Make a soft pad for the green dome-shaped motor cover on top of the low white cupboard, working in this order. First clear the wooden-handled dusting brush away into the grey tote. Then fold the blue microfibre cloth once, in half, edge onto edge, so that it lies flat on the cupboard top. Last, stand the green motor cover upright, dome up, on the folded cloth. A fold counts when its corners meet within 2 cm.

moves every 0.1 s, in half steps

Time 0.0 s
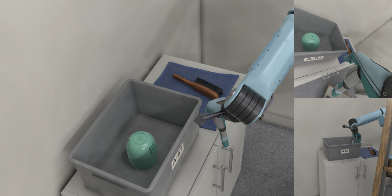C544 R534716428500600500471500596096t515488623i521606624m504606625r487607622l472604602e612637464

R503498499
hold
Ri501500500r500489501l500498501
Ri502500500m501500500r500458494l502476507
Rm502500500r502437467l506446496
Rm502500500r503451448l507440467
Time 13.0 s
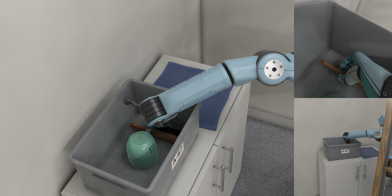C544 R479767474469595497541517590011t516530625i523557625m505556623r490543556l478542551e579695467

Ri500501500
Rt500501500i500501500m500501500
Rt500499500i500503500m500503500
Rt500496499i500507500m500507500r500499502l500499501
Rm501507501r500496504l501498503
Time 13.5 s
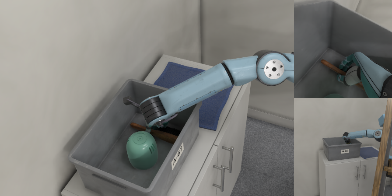C544 R479767474468595496541517590020t516527625i523562625m505562623r490542557l478541552e579695467

Rt499499500r500499505l501498505
Rt499501500m501502501r500499503l500499503
Ri501501501m500501501r500501504l500500502
R503494499t500501500r500500504l500500502
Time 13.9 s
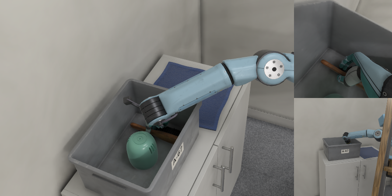C544 R479767474468595496541517590023t515527624i524565625m506565625r490541562l478539556e579695467

R503482499t500501500
R503464499r500500502l500500502
R503432499r500500502
R503404499r500499501l501500502
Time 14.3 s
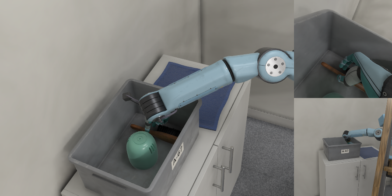C544 R479760474468595496541517590022t515528624i524565626m506565625r490541565l478539558e579693467

R503380499r500499501
R501364498
R503358499500498500500
R503356502500494500500
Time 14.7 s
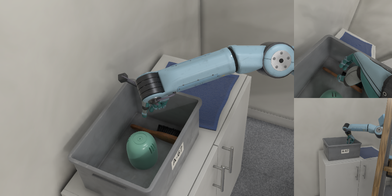C544 R479738474468595496540517590022t515528624i524565626m506565625r490540566l479539559e581686465

R508360514503488499500
R512368530504480498500
R518400552508464495500e541412548
R526438574511450493500e558390581
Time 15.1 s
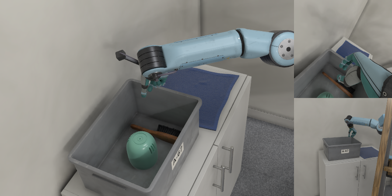C544 R481720478470595495531515594022t515528624i524565626m506565625r490540566l479539559e584677466

R533470589514438492500
R540490608515428490500
R545504620515422490500
R549520625516418489500
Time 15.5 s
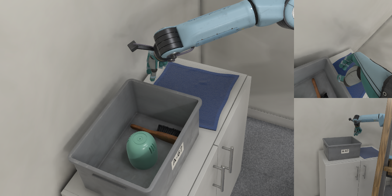C544 R487717498479597492487505599022t515528624i524565626m506565625r490540566l479539559e597658484

R548538619516418489500
R545558613518420490500
R540574608517424491500
R538586600514426492500
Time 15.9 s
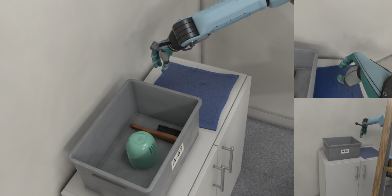C544 R495727517489599495444498583022t515528624i524565626m506565625r490540566l479539559e610652503

R535596593514428492500
R531604584514430492500
R527612572514436492500
R521610554510450494500
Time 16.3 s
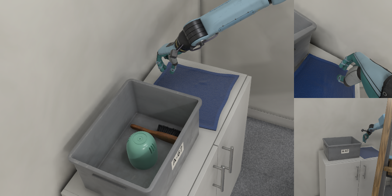C544 R500745531495600499416496555022t515528624i524565626m506565625r490540566l479539559e616658519

R515602537508464495500e500554547
R510580522504478498500e493542528
R506556510503486499500
hold
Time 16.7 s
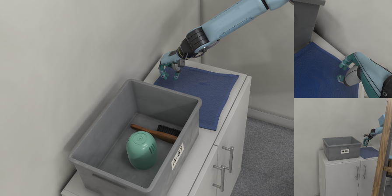C544 R502759535497600501410497543022t515528624i524565626m506565625r490540566l479539559e616666525

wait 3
R501498498
hold
hold
R499498497
hold
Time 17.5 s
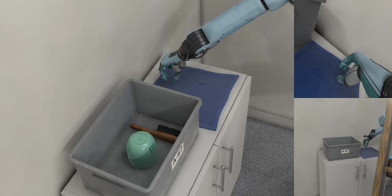C544 R501760535497600501409496542022t515528624i524565626m506565625r490540566l479539559e616667525

hold
hold
R498510499t500499500i500501500m500501500
R495524501t500496500i500504500m500504500
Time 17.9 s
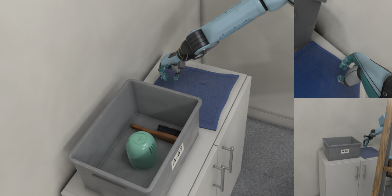C544 R501760535497600501409496542023t515528624i524566626m506566625r490540566l479539559e615667525

R492538502t500495500i500505500m500505500
R490544501
R493540500
R497536501
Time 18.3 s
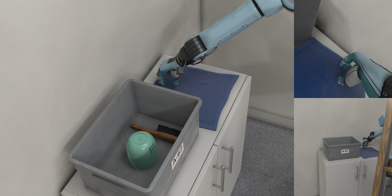C544 R499768535497600501409496542032t515523624i524570626m506570625r490540566l479539559e612672526

R500522500500500500500
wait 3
R501500498
R501502498
hold
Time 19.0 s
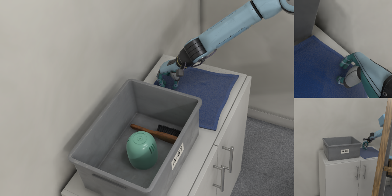C544 R499770536497600501409497542032t515523624i524570626m506570625r490540566l479539559e611674526

R503502499
hold
Ri500500499
Rt501500500
R501502498
Rt500504500i500496500m500497500
R501504498t500505500i500497500m500495500
Ri500497500
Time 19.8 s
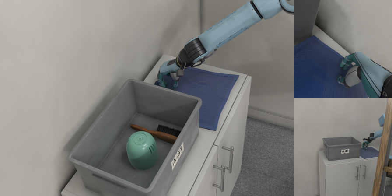C544 R499770535497600501409497542026t515526624i524568625m506567625r490540566l479539559e611674526

Rt500505500i500497500m500495500
Ri500497500m500495500
Rt501505500i500497500m500495500
Rt501505500i500496500m500495500
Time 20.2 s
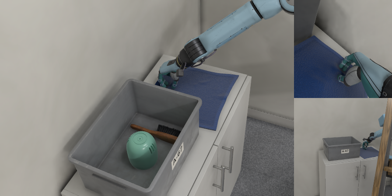C544 R499770535497600501409497542019t514529625i524565625m506562625r490540566l479539559e611674526

Rt501505500m500495500
Rt500505500i500496501m500495500
Rt500506500i500496501m500495500
Rt500506500i500495500m500495500
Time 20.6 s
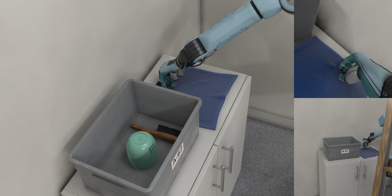C544 R499770535497600501409497542008t515534625i524559626m506555626r490540566l479539559e611674526

Rt500506500i500493500m500495500
R503506499t501507500i500494500m500494500
Ri500493499m500494499
Rt501503499i500493499m500495499
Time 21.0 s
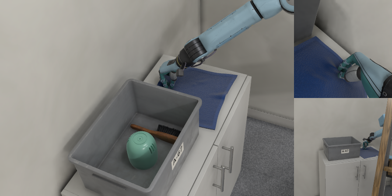C544 R499770535497600501409496542001t515536626i525553626m506553627r490540566l479539559e611674526

Rt501507498i499496499m500496498
Rt501516495i498495498m499493496r500500499l500500499
Rt502524492i497492496m499489494r500500497l500500497
Rt503528489i496489495m499487493
Rr500500497l501500497
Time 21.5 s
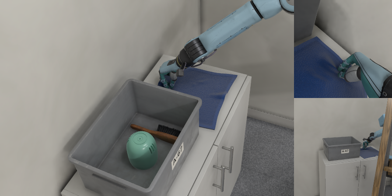C544 R499770536497600501409496542000t515537626i524551625m509552626r490540564l479539557e611674526

Rr500500497
R501504498r500500497l501501498
R504490498r500500497l500500498
R508472495499500497500r500500497l500500498
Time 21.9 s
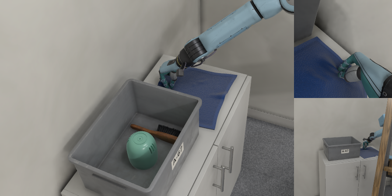C544 R499770535497600501409497542000t515537626i523552626m509552626r490540560l479540554e612674526

R522446490l500500498
R538424483499500497500r500501498l500501498
R560418473499500497500
R575428463498500496500l500501499
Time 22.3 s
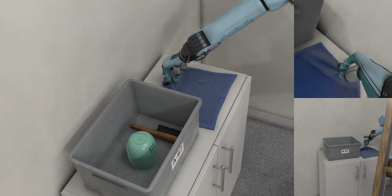C544 R503762534498600501409498542000t515537626i523552626m509552626r491540558l479540552e617665525

R590450458r499501499l500501499
R598472453
R599496454r499501499
R593514458r500502499
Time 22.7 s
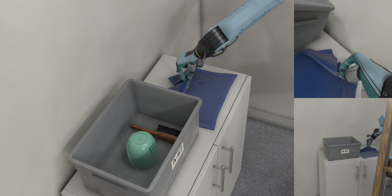C544 R520754526499600500409499542000t515537626i523552626m509552626r490541556l478541551e627651522

R579528466e523460477
R565534469
R553542473
R546544478
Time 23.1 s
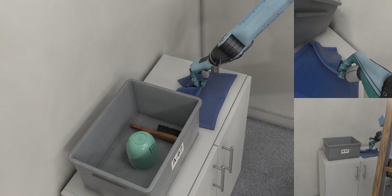C544 R531759521499600500409499542000t515537626i523552626m509552626r490543556l478541551e630646519

R538544483
R531536483
R521524489
hold
